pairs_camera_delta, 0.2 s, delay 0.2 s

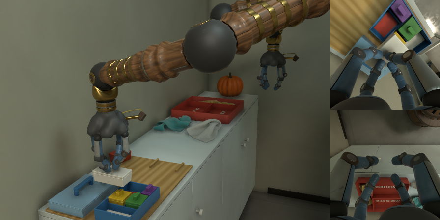R 544 -124 1850, 4 95 29, -94 13 -31, 51, tips 0 -35 179, 35 0 179, 0 35 179, -35 0 179. L -169 171 1139, 3 95 29, 91 9 -41, 7, tips 0 14 178, 21 1 178, 0 -12 179, -21 0 178. Base. Camera 1391, -4 -96 -29

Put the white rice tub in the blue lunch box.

R: position x=+0 y=+0 z=+0 rotation rx=-0.1 ry=+0.0 rz=+0.0 grip=+1 thumb thumb_x=+0 thumb_y=+0 thumb_z=+0 index index_x=+0 index_y=+0 index_z=+0 middle middle_x=+0 middle_y=+1 middle_z=+0 ring ring_x=+0 ring_y=+0 ring_z=+0 | L: position x=+14 y=+16 z=-53 rotation rx=+0.0 ry=+0.0 rz=-0.1 grip=-7 thumb thumb_x=+0 thumb_y=-10 thumb_z=-6 index index_x=-15 index_y=+0 index_z=-9 middle middle_x=+0 middle_y=+18 middle_z=-10 ring ring_x=+17 ring_y=-1 ring_z=-9 | base forward=+0 left=+0 turn_left=+0.0
